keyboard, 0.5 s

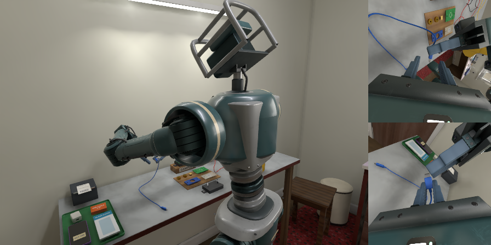R -169 444 1038, -70 47 -53, -66 -71 24, 16. L -186 423 1009, 64 75 14, 75 -66 6, 47. Base. Camera 629, -1 23 97, 100 4 0

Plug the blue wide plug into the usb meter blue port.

R> x15 L> a6 r7 s1
